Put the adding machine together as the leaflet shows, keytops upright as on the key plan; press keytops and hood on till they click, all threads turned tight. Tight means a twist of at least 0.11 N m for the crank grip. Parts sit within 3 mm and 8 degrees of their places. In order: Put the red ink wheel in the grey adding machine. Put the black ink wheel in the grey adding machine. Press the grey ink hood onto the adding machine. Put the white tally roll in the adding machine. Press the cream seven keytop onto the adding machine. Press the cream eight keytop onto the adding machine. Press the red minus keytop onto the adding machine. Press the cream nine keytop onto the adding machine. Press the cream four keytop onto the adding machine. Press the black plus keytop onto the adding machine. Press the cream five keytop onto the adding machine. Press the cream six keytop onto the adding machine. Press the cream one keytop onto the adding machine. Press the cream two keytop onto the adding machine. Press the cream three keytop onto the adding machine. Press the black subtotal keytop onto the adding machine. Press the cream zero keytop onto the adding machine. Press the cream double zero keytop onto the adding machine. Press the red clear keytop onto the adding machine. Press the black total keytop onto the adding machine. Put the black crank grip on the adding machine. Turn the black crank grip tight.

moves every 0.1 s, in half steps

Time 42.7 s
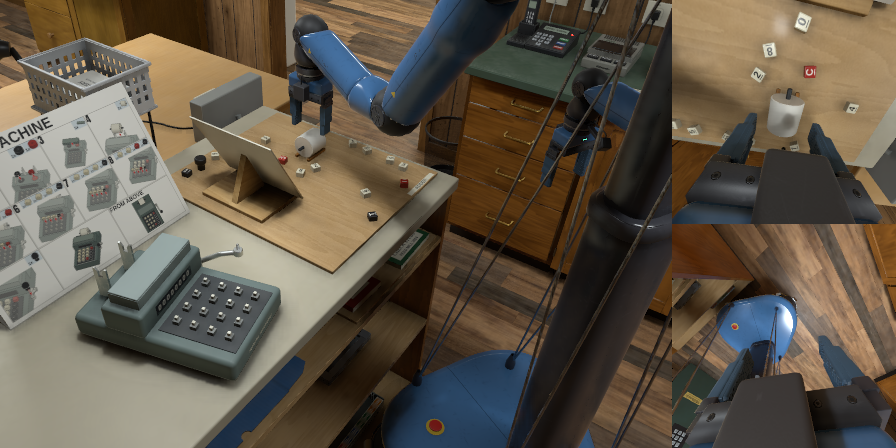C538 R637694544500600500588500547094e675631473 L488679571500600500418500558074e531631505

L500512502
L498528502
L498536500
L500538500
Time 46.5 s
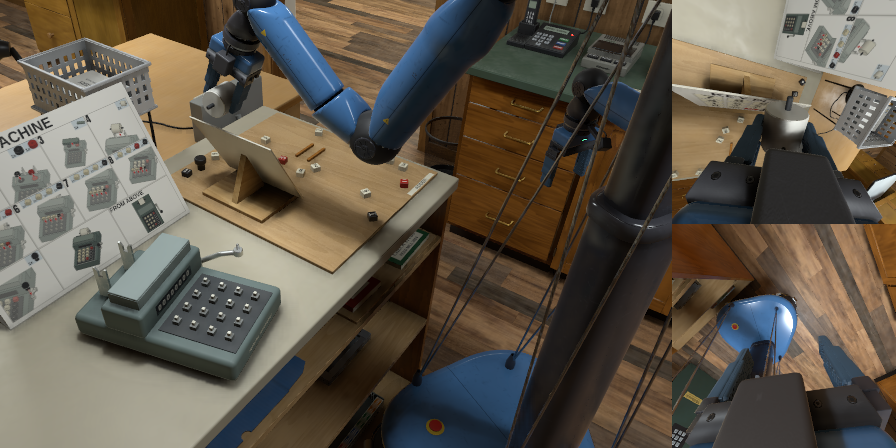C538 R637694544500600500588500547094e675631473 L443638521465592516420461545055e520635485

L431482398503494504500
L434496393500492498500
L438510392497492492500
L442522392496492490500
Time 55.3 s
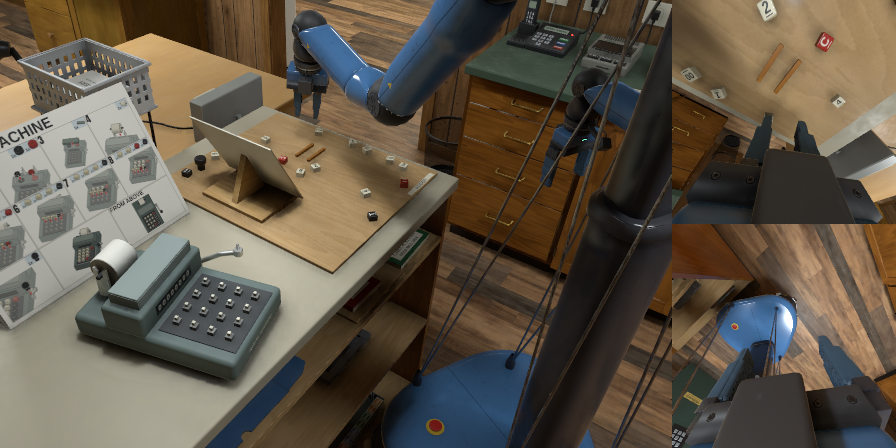C538 R637694544500600500588500547094e675631473 L487680588498599515401496513034e529628511

L539554553499498492500
L525538532
L511522517502500498500
L503510506
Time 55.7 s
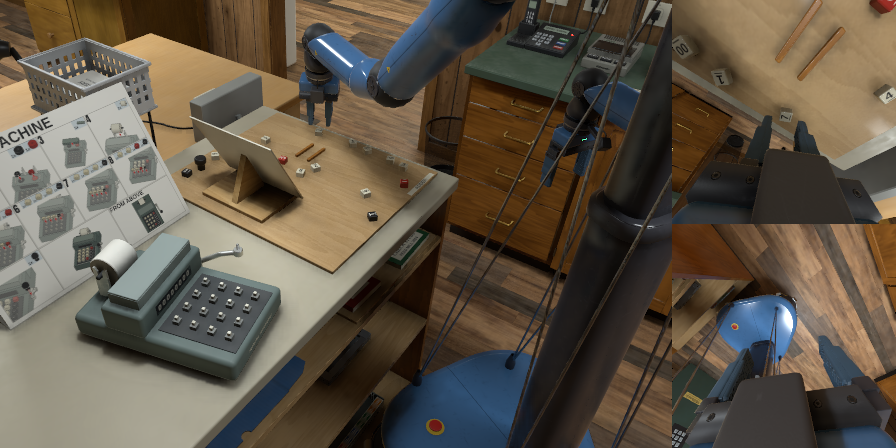C538 R637694544500600500588500547094e675631473 L493689596501599513401500513034e529623517

hold
L498500498
hold
hold
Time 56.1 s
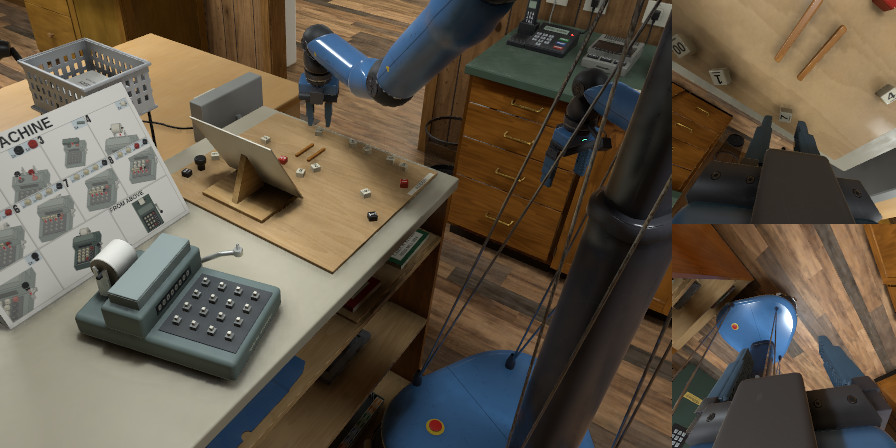C538 R637694544500600500588500547094e675631473 L493689596502599514401500513034e529623517

L498512500
L496526499
L496528499
L498524500
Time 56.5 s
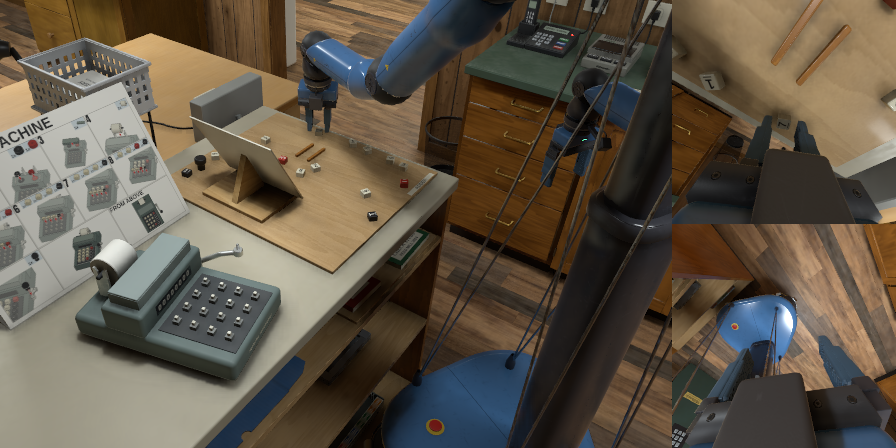C538 R637694544500600500588500547094e675631473 L493694596502599514401500513034e528622518

L500516500
L502508500
hold
hold
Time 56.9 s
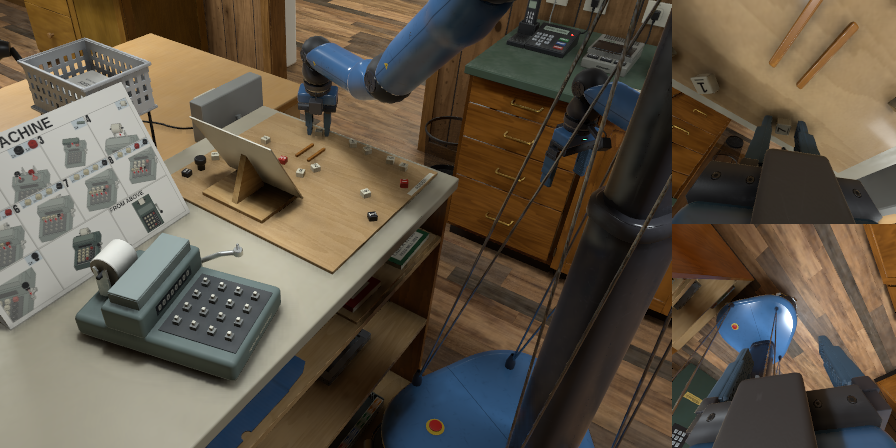C538 R637694544500600500588500547094e675631473 L493696596502599514401500513034e528621519

L500500500500500500466
hold
hold
hold
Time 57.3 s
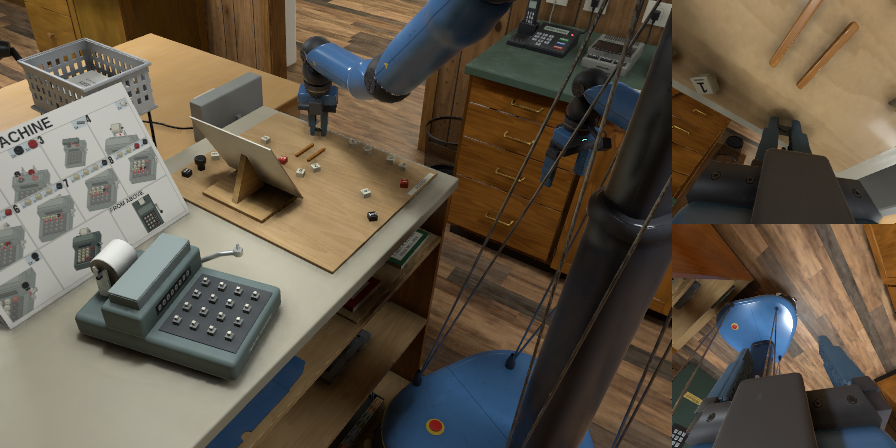C538 R637694544500600500588500547094e675631473 L493696596502599514401500513018e528621519

hold
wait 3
L500486500
L498470498500502500500
L494452487501506504500
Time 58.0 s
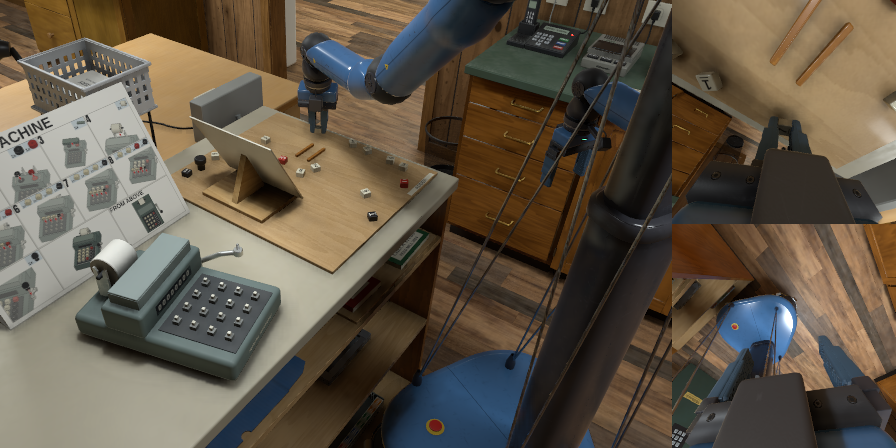C538 R637694544500600500588500547094e675631473 L492693596502599514401500513018e529622518

L485440472499514508500
L471434448500528512500
L460430425499538518500
L454432412498544523500
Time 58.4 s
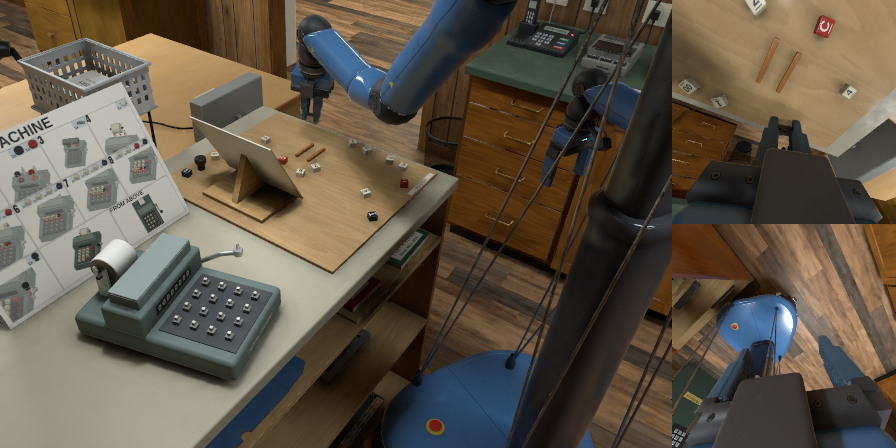C538 R637694544500600500588500547094e675631473 L487679585495599515406490532018e531629508

L453434408496548525500
L453438408494550525500
L453440408492550526500
L451442407490552524500
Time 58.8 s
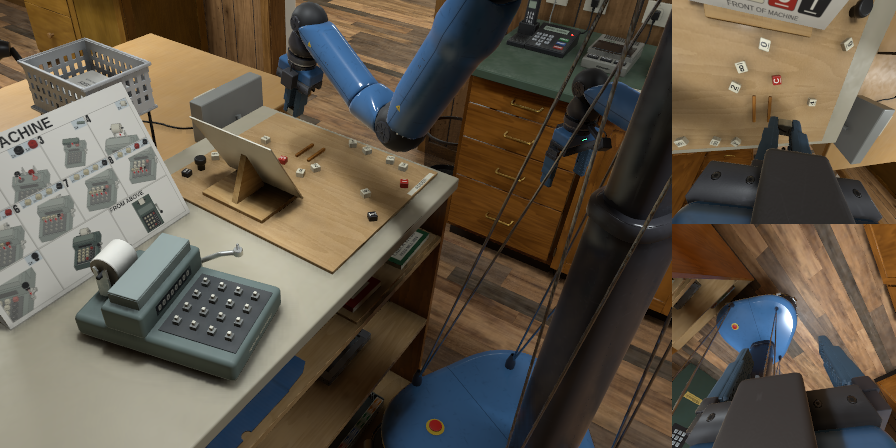C538 R637694544500600500588500547094e675631473 L478666568483597516424477560018e533636496

L450444405488552524500
L452446402488552524500
L454448400486552525500
L455450398481554523500
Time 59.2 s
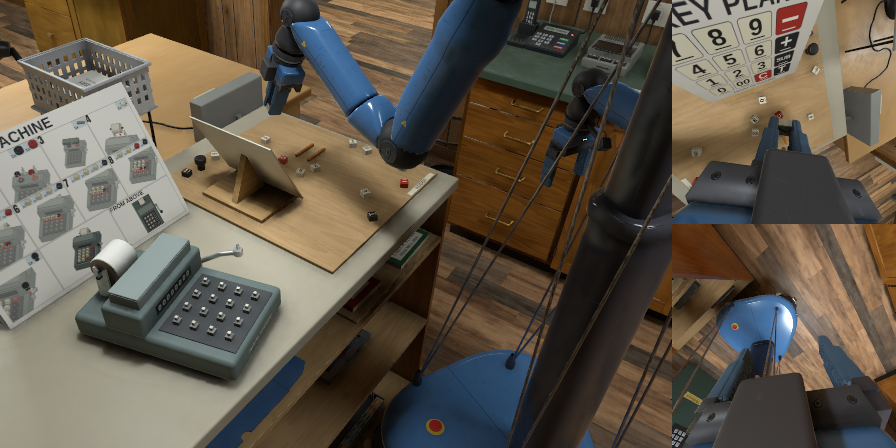C538 R637694544500600500588500547094e675631473 L467653544471594517463472589018e534639487

L455456398479554522500
L457462393477554522500
L458470391475556520500
L462480389472558517500
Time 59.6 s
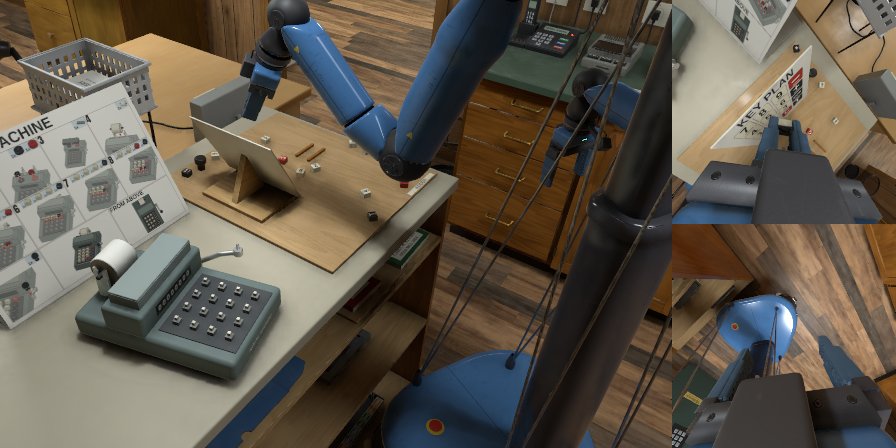C538 R637694544500600500588500547094e675631473 L458644520463592516507485599018e533640479

L465488384472558515500
L471500383471558511500
L475512382469558507500
L478522384468556505500
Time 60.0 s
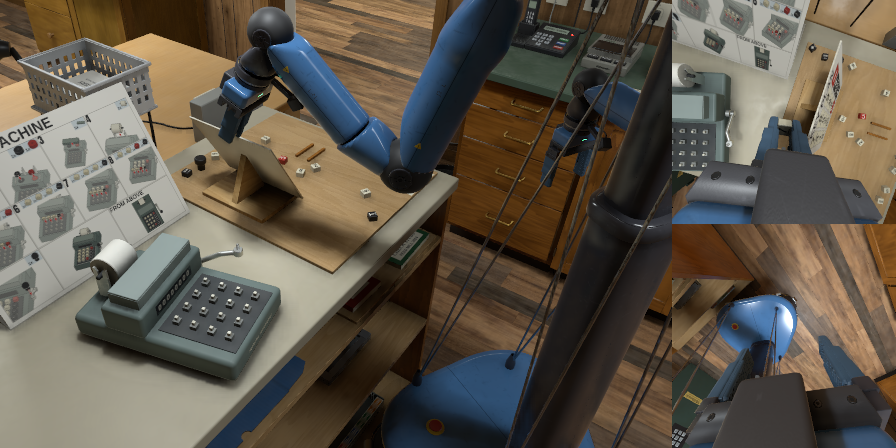C538 R637694544500600500588500547094e675631473 L452644495462592514550508586018e533641471

L482530385470556501500
L484536387469556497500
L486540387471554495500
L484540387470552493500
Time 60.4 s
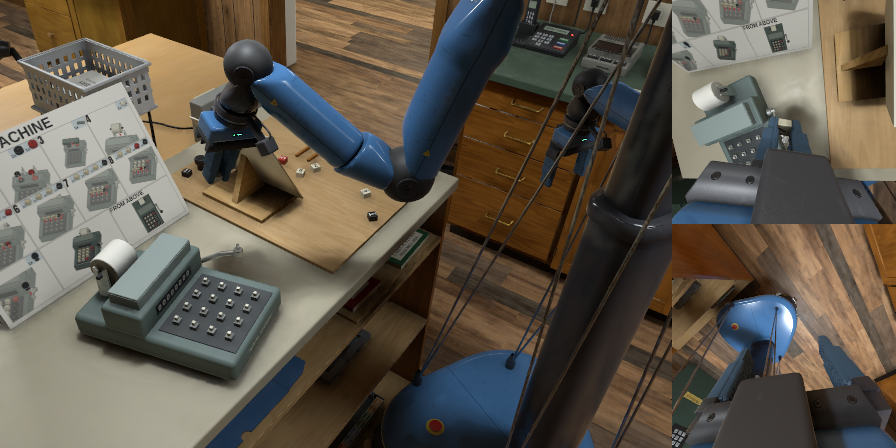C538 R637694544500600500588500547094e675631473 L449651470469595508581522554018e533641465

L484540389472552490500
L485540391473552486500
L483542391473552484500
L481542394475552484500
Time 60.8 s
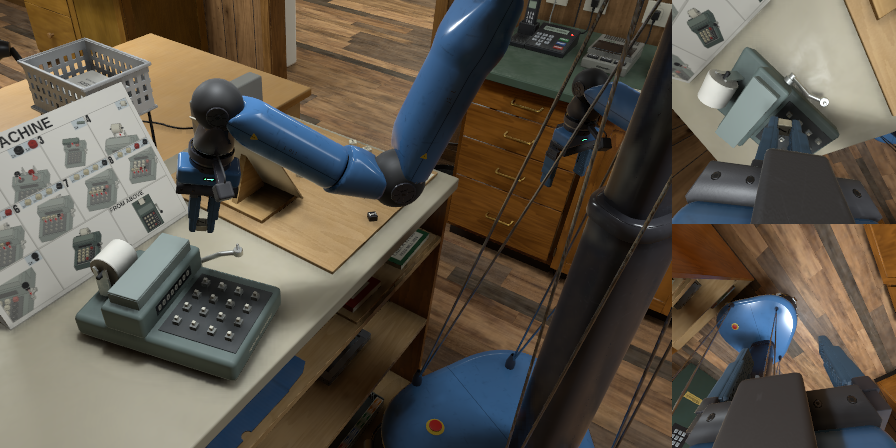C538 R637694544500600500588500547094e675631473 L445660446480598499597520514018e527639459

L479542396477550481500
L476546399479548481500
L475550409481544483500
L476550435486532486500
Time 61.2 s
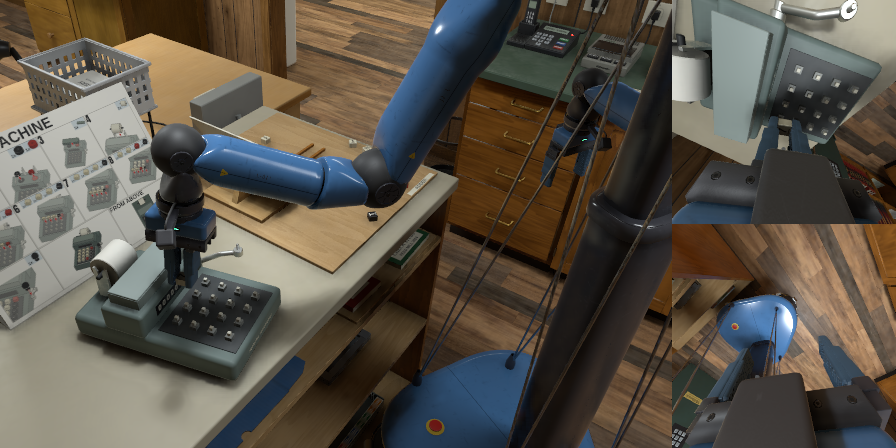C538 R637694544500600500588500547094e675631473 L441671424492599490597505476018e519635453

L478546463493518491500
L487536484495508497500
L495524495
L500514500
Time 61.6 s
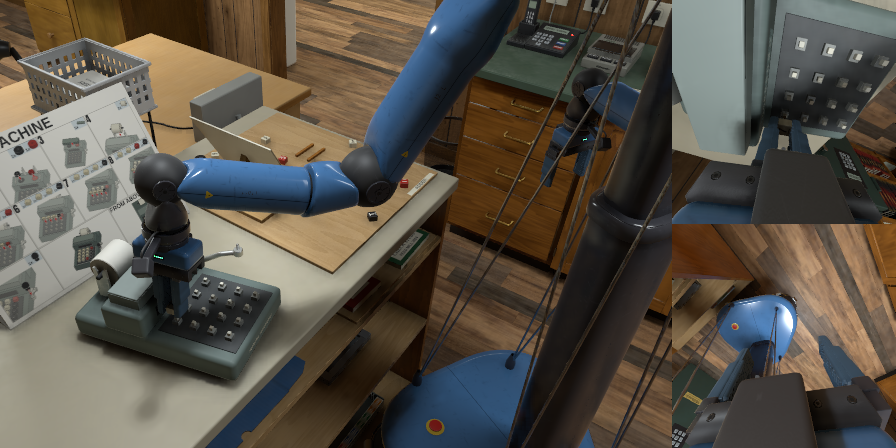C538 R637694544500600500588500547094e675631473 L438679419496599487595500467018e516634451

L500506500
hold
hold
L500508502
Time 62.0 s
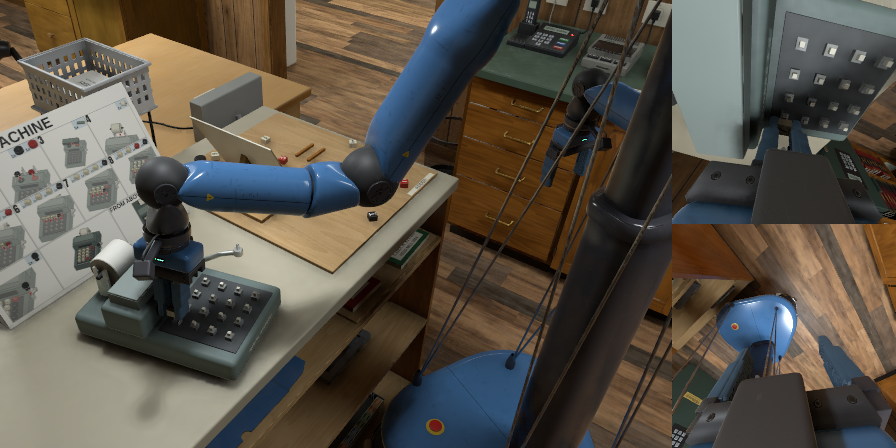C538 R637694544500600500588500547094e675631473 L438680419495599487595500467018e516634451

L503514504
L503520504
L502522502
L502522500
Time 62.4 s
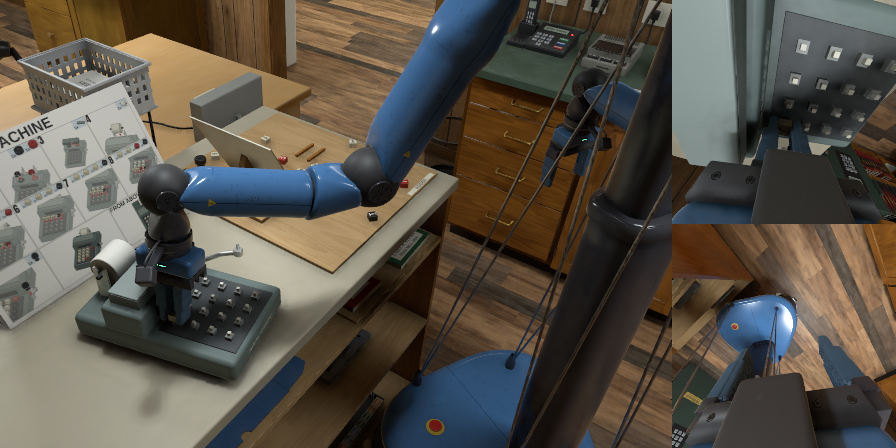C538 R637694544500600500588500547094e675631473 L438684419495599487595500468018e516634452

L502524500
L500528500
hold
L500518502
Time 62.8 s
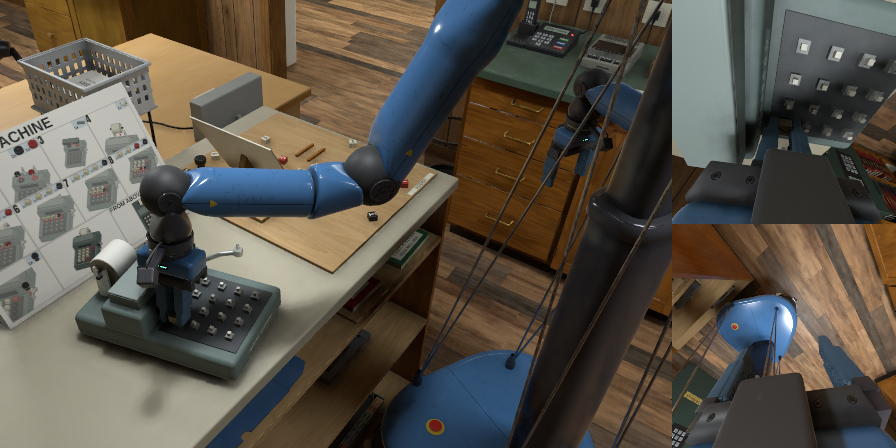C538 R638694544500600500588500547094e675631473 L438684419494599486595501468018e516634452

L500506500502502498500
L500500500
L500498500
L500496500
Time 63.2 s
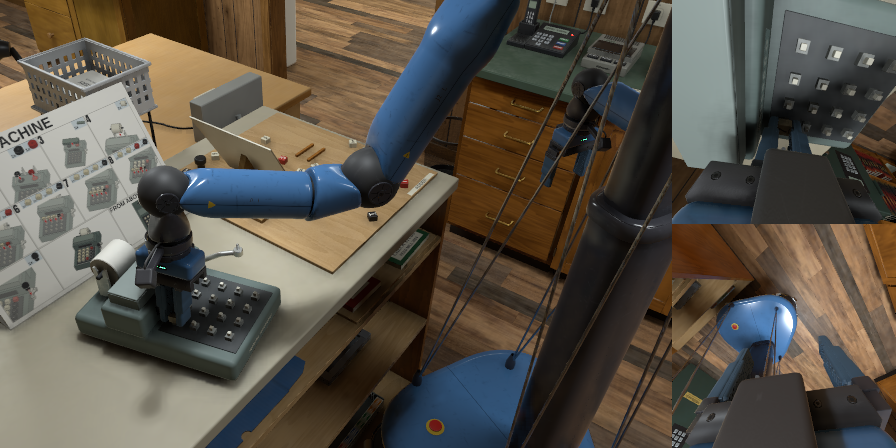C538 R637694544500600500588500547094e675631473 L438684419495599487594500467018e516634452

hold
hold
L500498500500500500510
L500500500500500500505
L500502500
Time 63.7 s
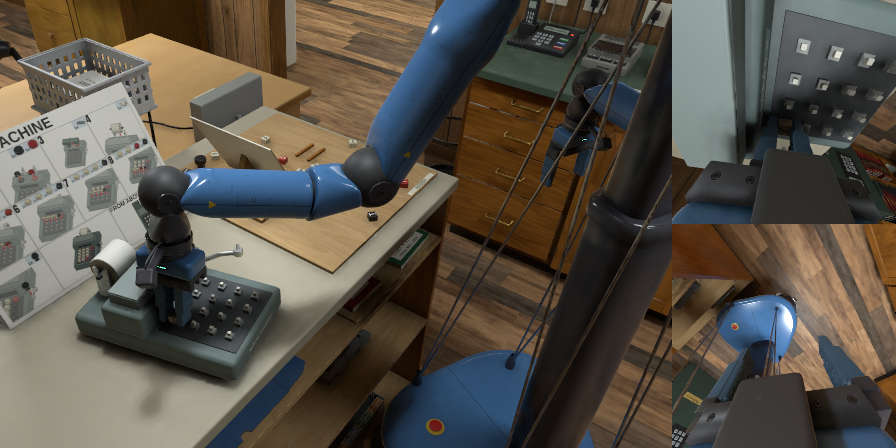C538 R637694544500600500588500547094e675631473 L438684419495599487595500467025e516634452

hold
hold
hold
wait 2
L500486500
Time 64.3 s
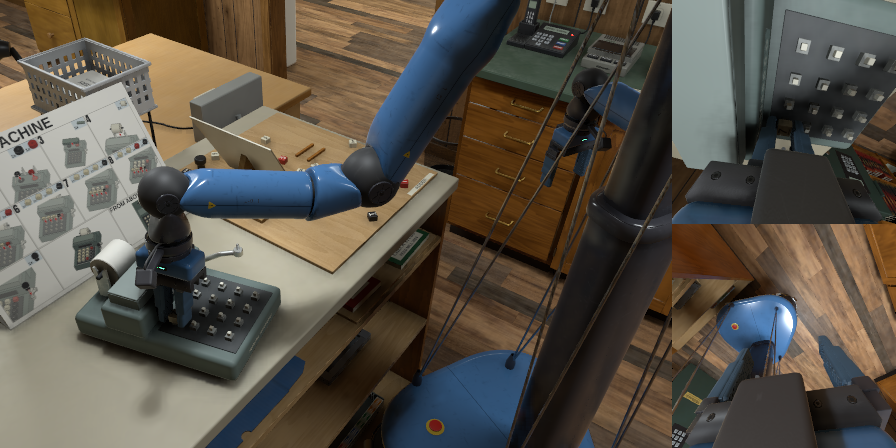C538 R637694544500600500588500547094e675631473 L438684419495599487594500467023e516634452

L502470502500500500511
L515456506500500502500
L527446518501500504500
L532438548504500510500
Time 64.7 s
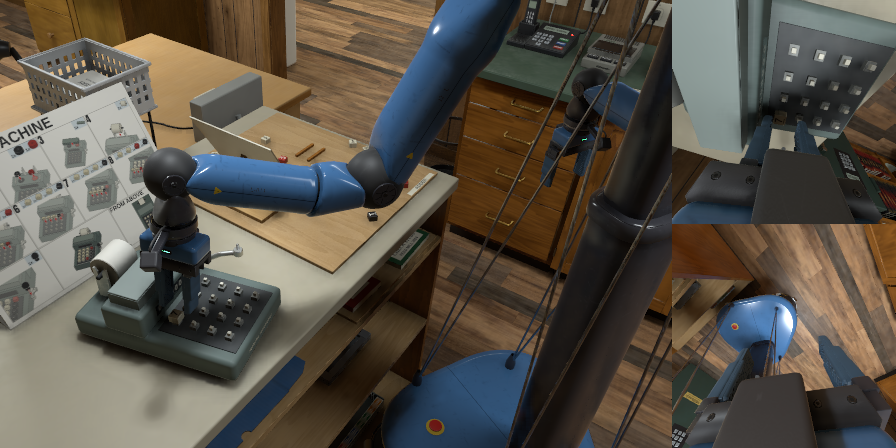C538 R637694544500600500588500547094e675631473 L441675421494599487594502467034e519635453

L530434576507500517500
L526438597509500521500
L519442606509500521500
L513448609509500519500
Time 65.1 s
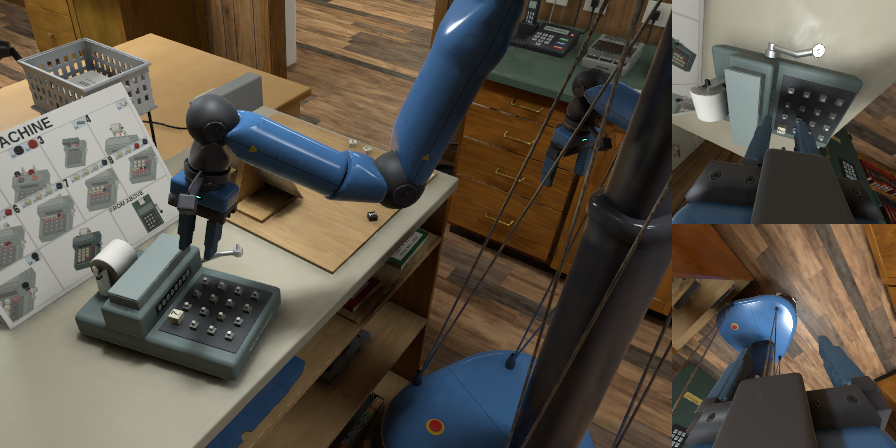C538 R637694544500600500588500547094e675631473 L446661441479597492593518468034e529640459

L514450611509500519500
L516452613511500518500
L520452614511500518500
L526456615513500516500
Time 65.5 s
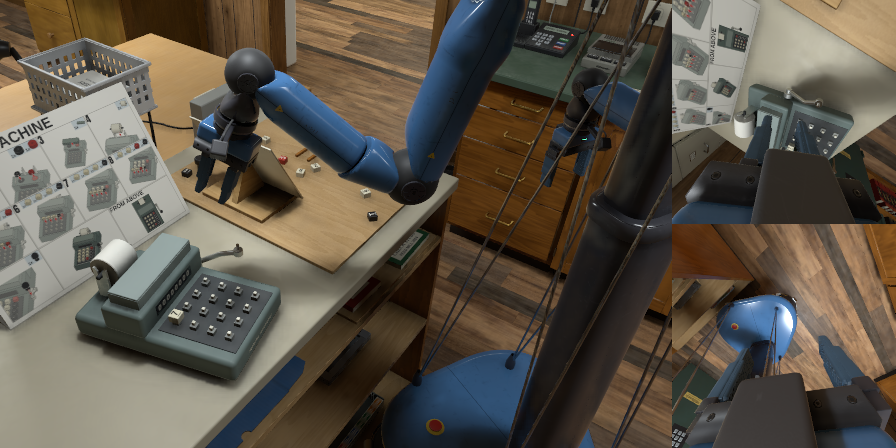C538 R637694544500600500588500547094e675631473 L450650465465594498589533470034e535642465

L529460617512500514500
L533464618512500510500
L535470620511500508500
L539484619511500504500
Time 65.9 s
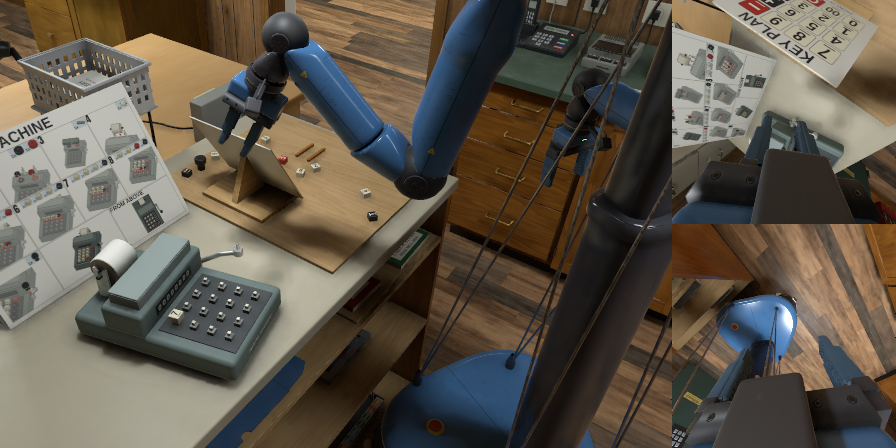C538 R637694544500600500588500547094e675631473 L457642491456590505586543473034e539643470

L541496619510500500500
L543514617507500493500
L542534613504500487500
L541554605501500482500
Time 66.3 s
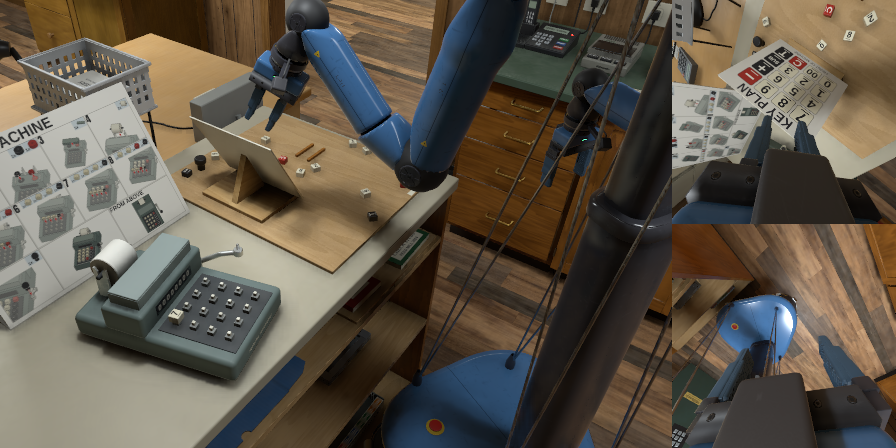C538 R637694544500600500588500547094e675631473 L466645516460591509588541476034e540642476

L541566595499500478500
L541576581496500474500
L540584571495500470500
L538588563493502469500
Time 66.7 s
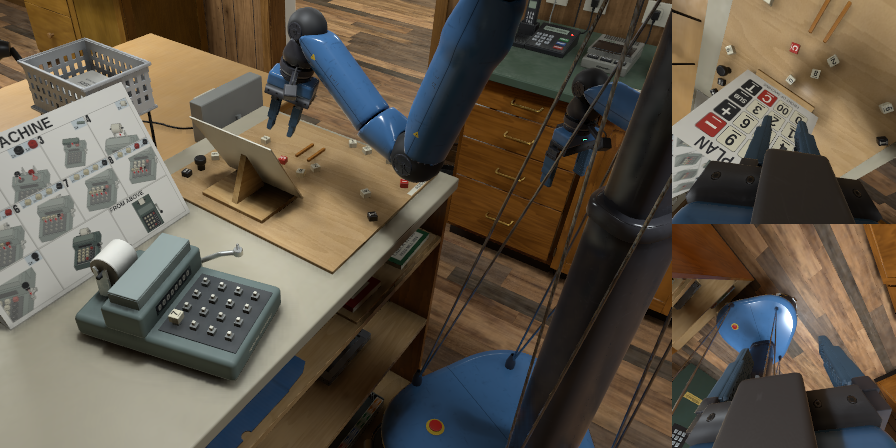C538 R637694544500600500588500547094e675631473 L473659532475597506593526475034e539641482

L537592555493502471500
L534594547494500475500
L531592540495500479500
L522574527498500486500
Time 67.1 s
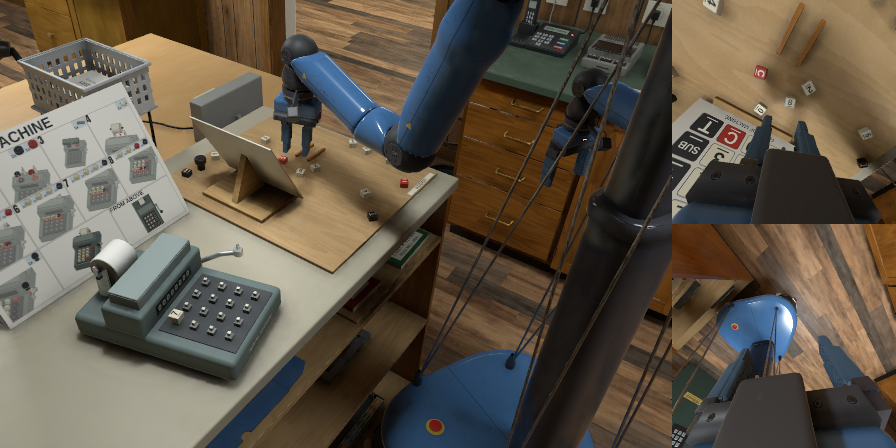C538 R637694544500600500588500547094e675631473 L482682545497600500596503474034e536640487

L514554514499500494500
L505530505
L500514502
L500504500
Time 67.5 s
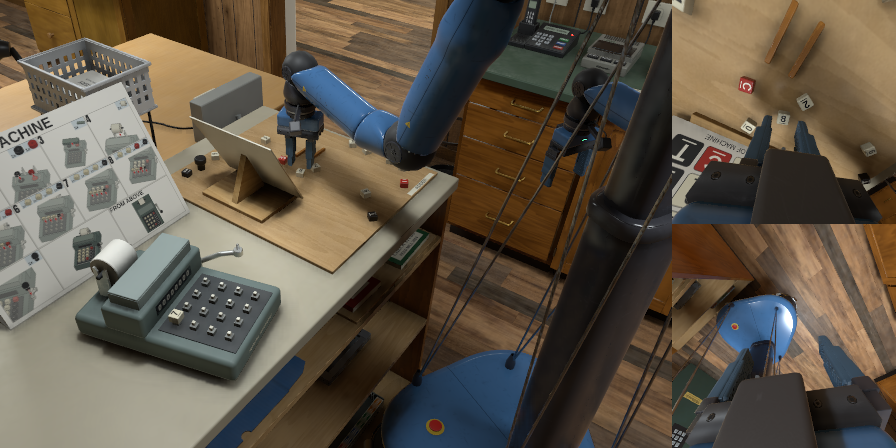C538 R637694544500600500588500547094e675631473 L483689547500600500597500474034e537639488

hold
hold
L500514502500502500500
L498526502
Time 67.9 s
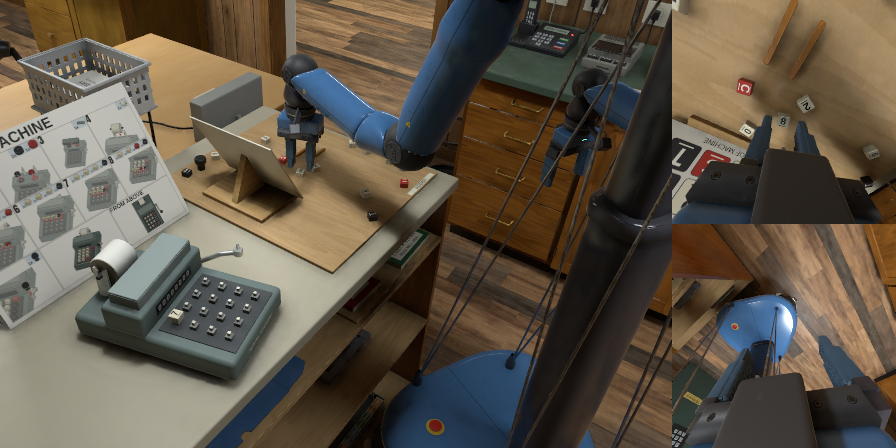C538 R637694544500600500588500547094e675631473 L483692547500600500596500473034e537639487

L498528502
L500524500
L500516500
L500508500
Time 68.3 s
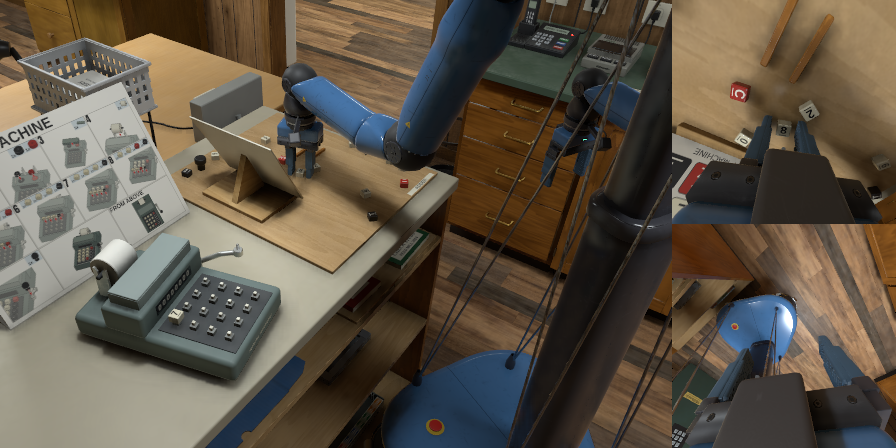C538 R637694544500600500588500547094e675631473 L483696547500600500596500473034e537639487

hold
hold
L500500500500500500466
hold
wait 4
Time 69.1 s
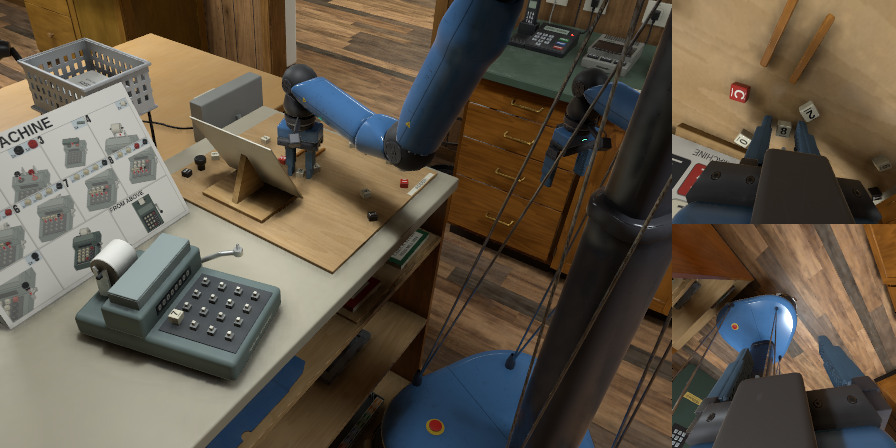C538 R637694544500600500588500547094e675631473 L483697547500600500596500473033e537639487

hold
hold
hold
hold
L500486500
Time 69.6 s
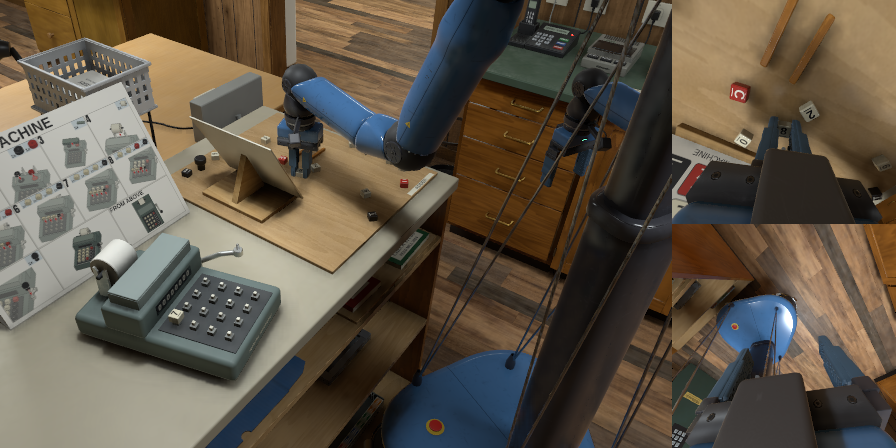C538 R637694544500600500588500547094e675631473 L483697547500600500596500473018e537639487

L500470498
L497450492502498502500
L492434485503494506500
L481416471504486512500
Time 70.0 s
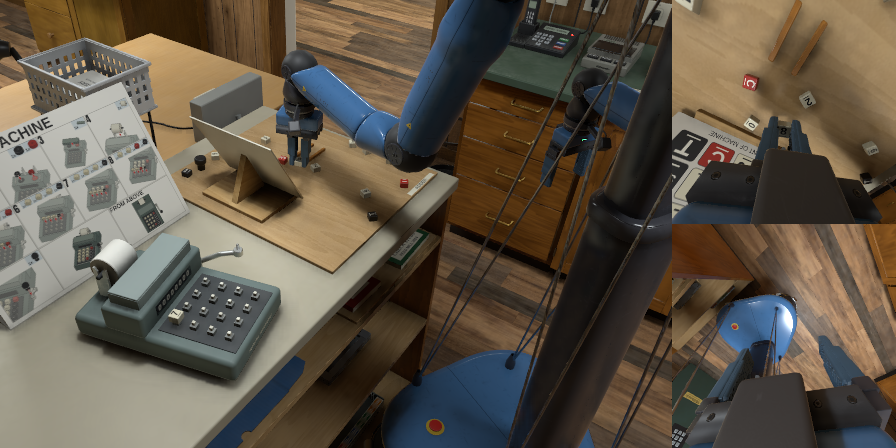C538 R637694544500600500588500547094e675631473 L482686545497600501597503475018e537640486

L473404456507478517500
L467404446510474523500
L464408439512470524500
L463410435514468524500
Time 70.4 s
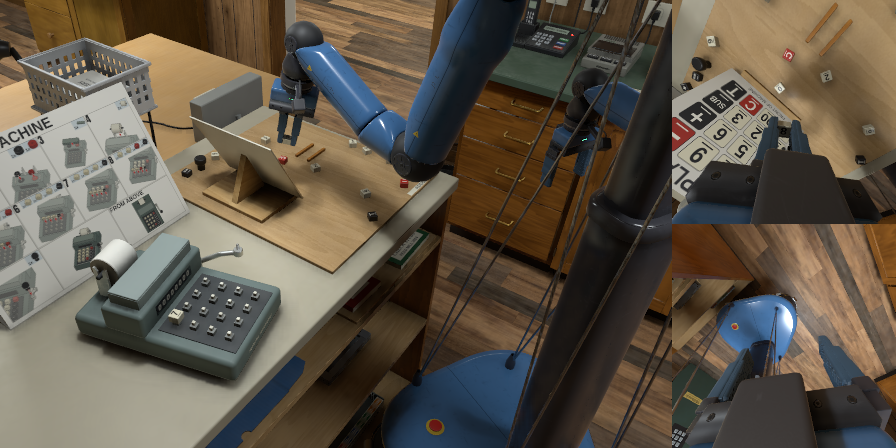C538 R637694544500600500588500547094e675631473 L475665534481598507598520495018e540642481

L462414429516466522500
L459420421517464520500
L458428414519464517500
L456444404518462513500
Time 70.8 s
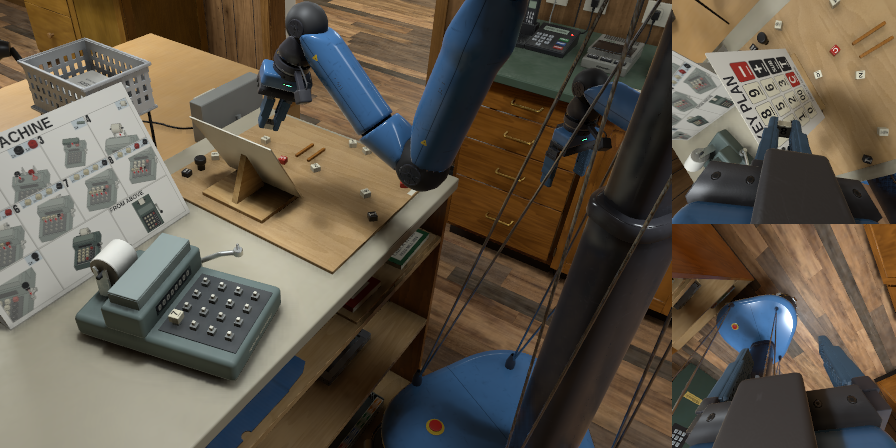C538 R637694544500600500588500547094e675631473 L467647517464592513591533524018e541643475

L456460391517458507500
L459486385516458499500
L461510383515460494500
L463532384512462488500
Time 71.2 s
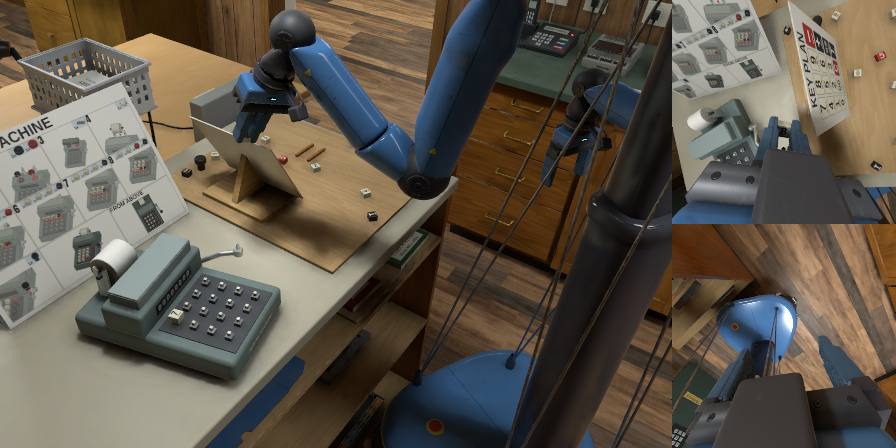C538 R637694544500600500588500547094e675631473 L458643492459590513579528554018e541643469

L468546386509464482500
L470554389507466481500
L473558393505468479500
L475560393502468477500
